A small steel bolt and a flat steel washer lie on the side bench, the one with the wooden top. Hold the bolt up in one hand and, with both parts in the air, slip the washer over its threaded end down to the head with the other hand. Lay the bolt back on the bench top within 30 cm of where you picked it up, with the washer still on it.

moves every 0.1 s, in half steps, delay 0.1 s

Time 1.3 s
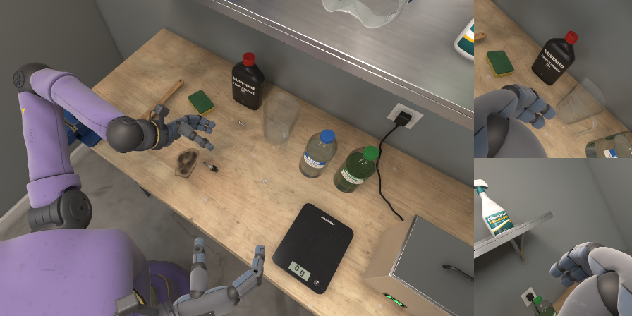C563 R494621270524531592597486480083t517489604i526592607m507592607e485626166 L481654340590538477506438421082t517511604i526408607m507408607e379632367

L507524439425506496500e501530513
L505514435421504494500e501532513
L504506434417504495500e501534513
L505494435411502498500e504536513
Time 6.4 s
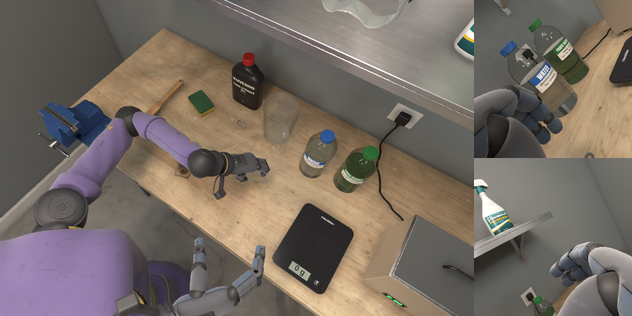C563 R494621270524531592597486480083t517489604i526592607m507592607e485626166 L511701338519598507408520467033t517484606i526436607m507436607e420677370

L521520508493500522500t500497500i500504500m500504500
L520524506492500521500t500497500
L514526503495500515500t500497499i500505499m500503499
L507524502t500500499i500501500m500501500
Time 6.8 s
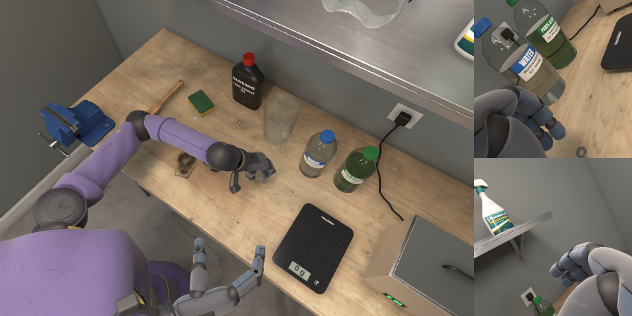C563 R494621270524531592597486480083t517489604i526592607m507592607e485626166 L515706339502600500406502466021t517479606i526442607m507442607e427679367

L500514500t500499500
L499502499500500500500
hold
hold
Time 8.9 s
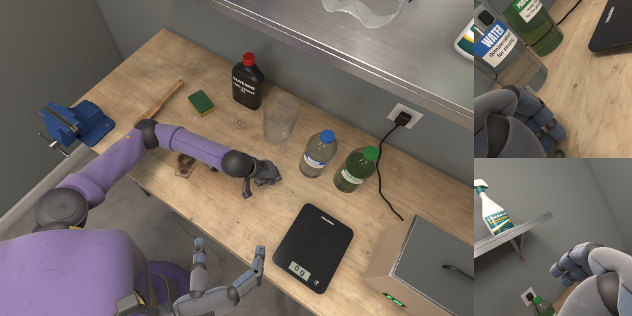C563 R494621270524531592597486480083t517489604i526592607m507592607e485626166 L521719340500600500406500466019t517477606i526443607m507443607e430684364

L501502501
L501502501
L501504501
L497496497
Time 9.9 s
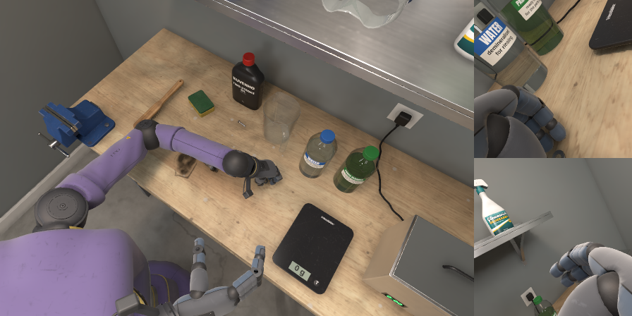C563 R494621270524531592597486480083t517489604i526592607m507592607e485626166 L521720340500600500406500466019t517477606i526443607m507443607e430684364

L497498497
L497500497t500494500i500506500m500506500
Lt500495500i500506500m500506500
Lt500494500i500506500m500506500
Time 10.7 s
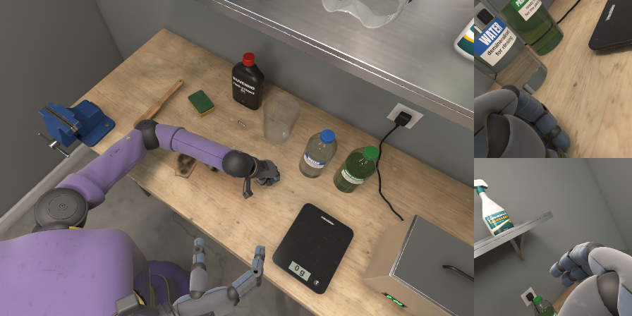C563 R494621270524531592597486480083t517489604i526592607m507592607e485626166 L521720340500600500406500466000t517468606i526454607m507454607e430684364

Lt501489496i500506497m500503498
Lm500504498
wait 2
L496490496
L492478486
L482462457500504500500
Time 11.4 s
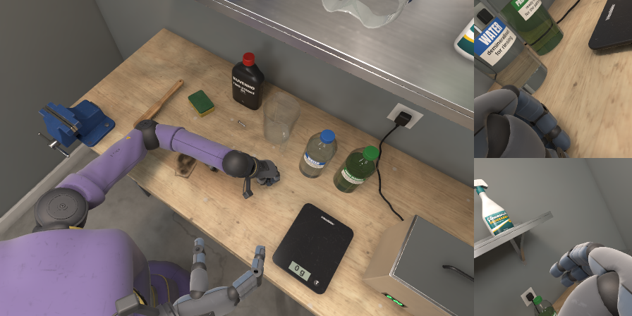C563 R494621270524531592597486480083t517489604i526592607m507592607e485626166 L521719339500600500406500466000t517469606i526454607m507454607e430684364

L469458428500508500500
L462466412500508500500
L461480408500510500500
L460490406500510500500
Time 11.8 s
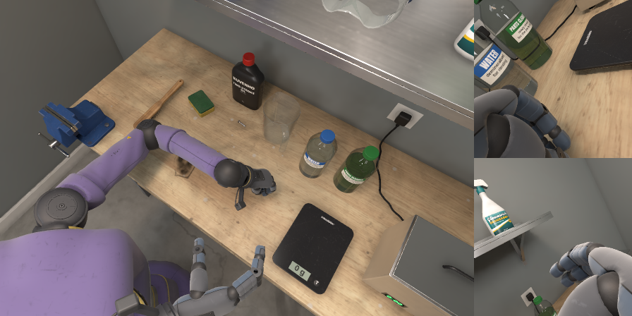C563 R494621270524531592597486480083t517489604i526592607m507592607e485626166 L514712324500600500404500471000t517467606i526455606m507455606e433684362

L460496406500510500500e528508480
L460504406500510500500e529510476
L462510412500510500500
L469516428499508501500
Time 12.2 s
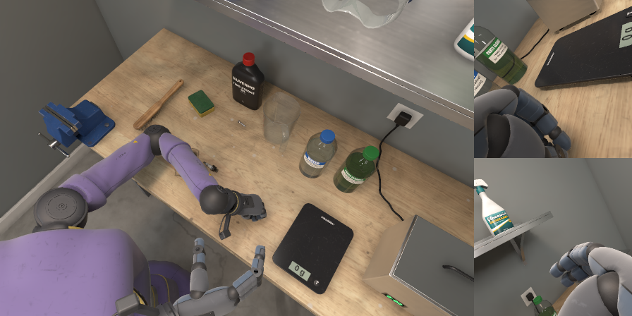C563 R494621270524531592597486480083t517489604i526592607m507592607e485626166 L506712304501600500402501479000t517464605i526456606m507456606e439686357

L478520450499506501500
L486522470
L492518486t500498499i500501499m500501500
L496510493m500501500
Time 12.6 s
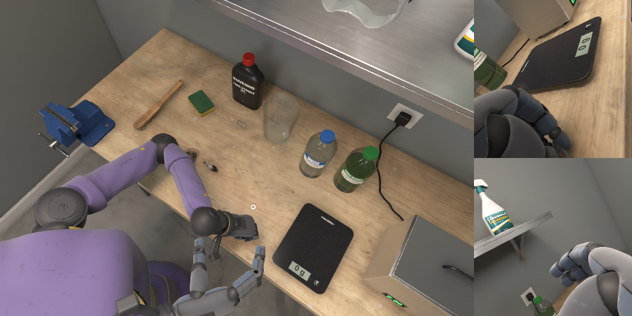C563 R494621270524531592597486480083t517489604i526592607m507592607e485626166 L502717294500600500402500482000t517464605i526456606m507456606e441690354

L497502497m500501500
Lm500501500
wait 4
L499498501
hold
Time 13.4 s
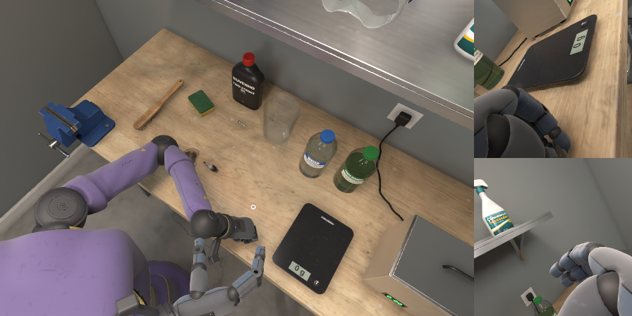C563 R494621270524531592597486480083t517489604i526592607m507592607e485626166 L502718294500600500402500482000t517465605i526456606m507456606e441690354

hold
hold
L502486511t500499500i500500499m500499500
L507476529t500504500i500494500m500494500
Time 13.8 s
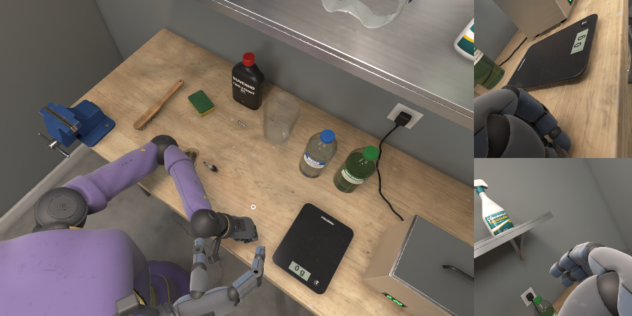C563 R494621270524531592597486480083t517489604i526592607m507592607e485626166 L503717296500600500402500482000t517465605i526456606m507456606e440690355

L512474554t500510501i500489501m500489501
L516480576t500511501i500488501m500488501
L518486581
L517490577t500505500
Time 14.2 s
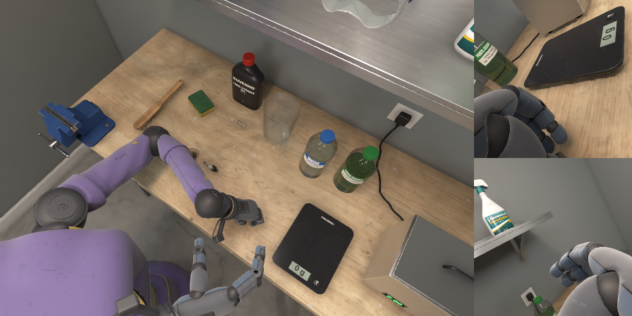C563 R494621270524531592597486480083t517489604i526592607m507592607e485626166 L506714310500600500402500482015t517475606i526444607m507444607e433686362

L513492561e474480522
L510492543
L503494521501500499500
L500496506
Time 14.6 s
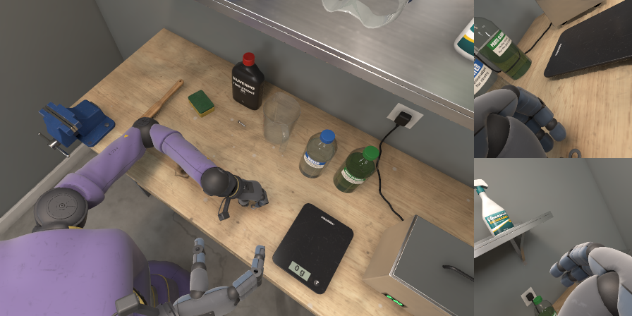C563 R494621270524531592597486480083t517489604i526592607m507592607e485626166 L508713320500600500402500482019t517477606i526443607m507443607e428682365

hold
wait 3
L499496496
hold
hold
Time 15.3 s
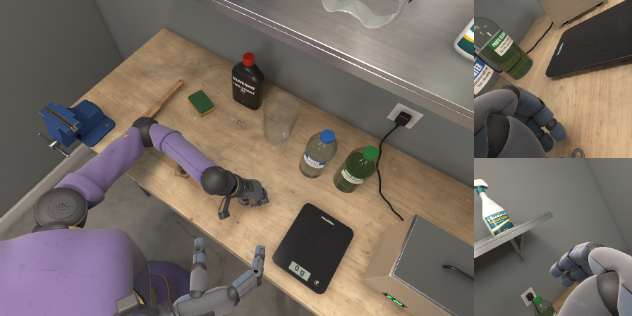C563 R494621270524531592597486480083t517489604i526592607m507592607e485626166 L509713320500600500402500482019t517477606i526443607m507443607e428683365

L497498497
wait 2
L499504493
L499512487
L501518486
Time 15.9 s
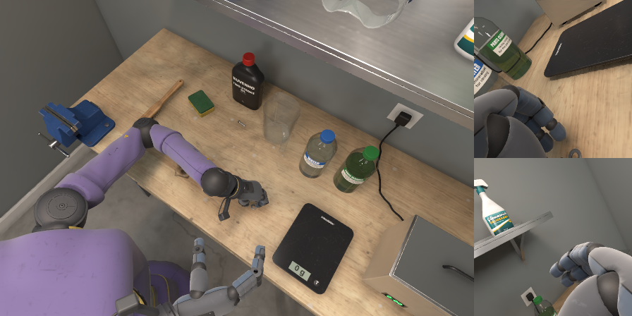C563 R494621270524531592597486480083t517489604i526592607m507592607e485626166 L509714319500600500402500482019t517477606i526443607m507443607e429683365

L501520486
L502518490
L502512496
hold
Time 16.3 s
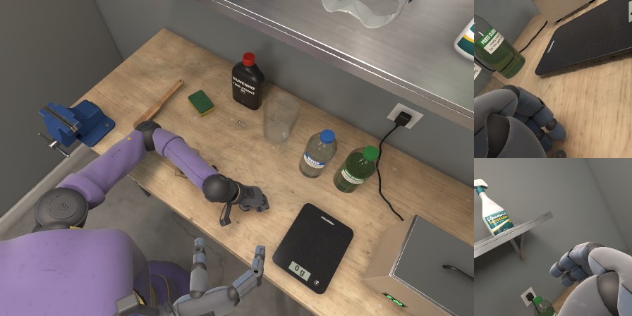C563 R494621270524531592597486480083t517489604i526592607m507592607e485626166 L509718317500600500402500482019t517477606i526443607m507443607e430686363

hold
hold
L499498499
L500502500
L501504501
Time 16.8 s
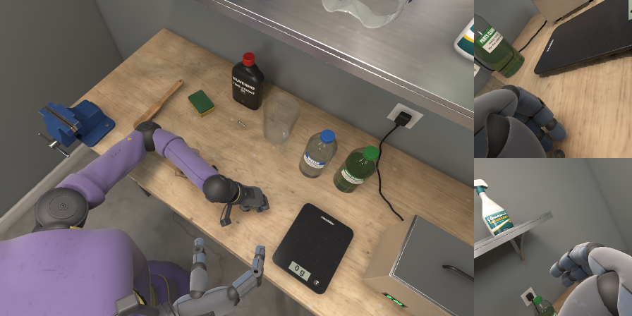C563 R494621270524531592597486480083t517489604i526592607m507592607e485626166 L509719317500600500402500482019t517477606i526443607m507443607e429686363

L500502500
L500502500
L501502501
L499496499
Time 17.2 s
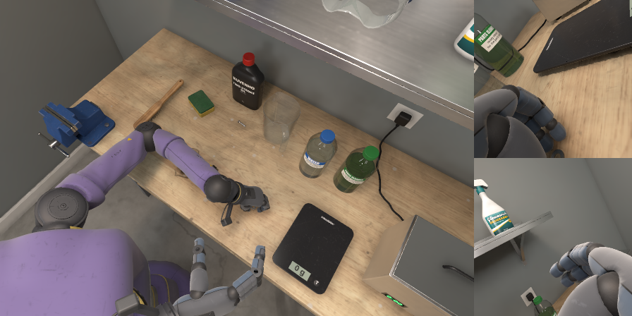C563 R494621270524531592597486480083t517489604i526592607m507592607e485626166 L510720318500600500402500482020t517478606i526443607m507443607e429686363

hold
hold
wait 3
L499500499t500496500i500503500m500503500
L499502499t500494500i500506500m500506500
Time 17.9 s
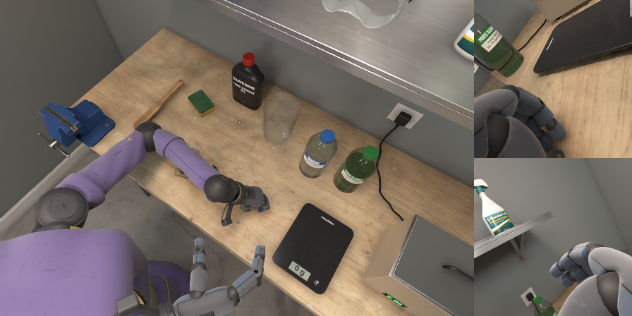C563 R494621270524531592597486480083t517489604i526592607m507592607e485626166 L510720318500600500402500482019t517478606i526443607m507443607e429686363

Lt500494500
Lt500493500i500506500m500506500
L499502499t500493500i500506500m500506500
Lt500493499i500506499m500506499
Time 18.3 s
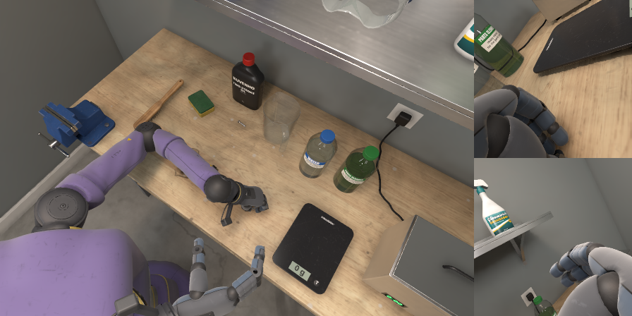C563 R494621270524531592597486480083t517489604i526592607m507592607e485626166 L510720317500600500402500482007t517473607i526451607m507451607e430686363

Lt500492499i500505500m500505500
Lt500495498i500502499m500501499
Lt500492498i500503499m500501500
Lt501489496i500505497m500503498
hold
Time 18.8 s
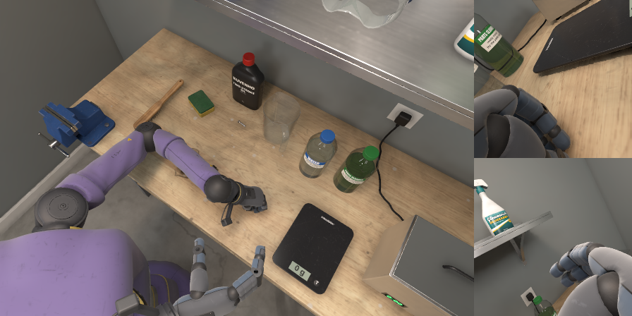C563 R494621270524531592597486480083t517489604i526592607m507592607e485626166 L510720317500600500402500482000t517469606i526454606m507454606e430686363

hold
L495494494
L492486486
L486478461
L478476438
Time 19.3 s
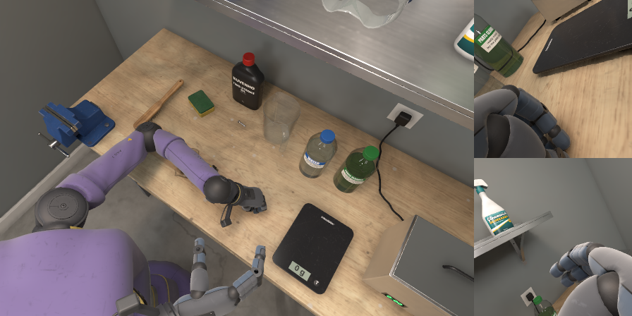C563 R494621270524531592597486480083t517489604i526592607m507592607e485626166 L509718315500600500402500482000t517468606i526454606m507454606e431686362

L474484428
L474492428
L478500438
L482504451500502500500
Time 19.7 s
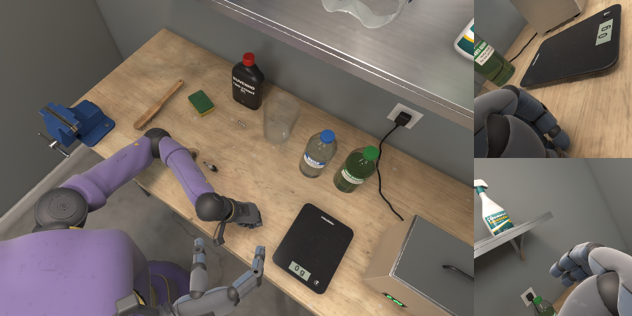C563 R494621270524531592597486480083t517489604i526592607m507592607e485626166 L504716300500600500402500482000t517468606i526454606m507454606e438689357

L487508466
L491510478
L493506490
hold
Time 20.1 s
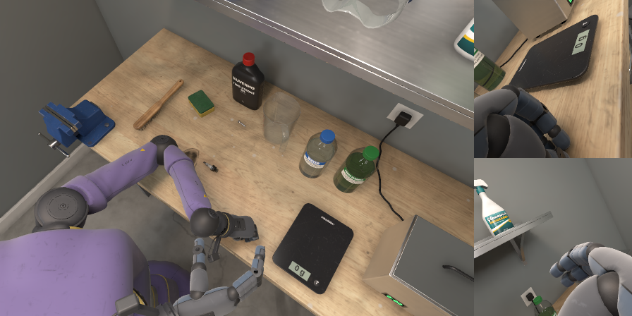C563 R494621270524531592597486480083t517489604i526592607m507592607e485626166 L502718294500600500401500483000t517468606i526454606m507454606e440691354

L499498499
L499498499
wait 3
L499498501
hold
hold
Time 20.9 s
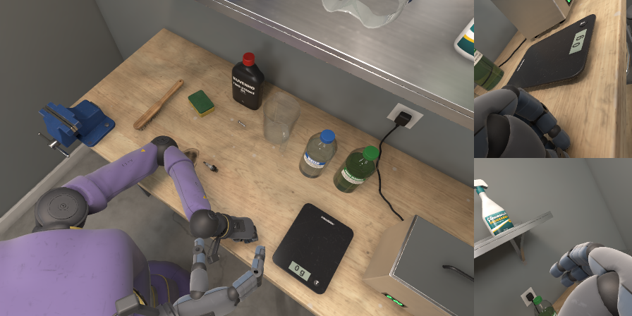C563 R494621270524531592597486480083t517489604i526592607m507592607e485626166 L502719294500600500401500483000t517468606i526454606m507454606e440691354

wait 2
L497500497
L497504497
L499504499
L497502500
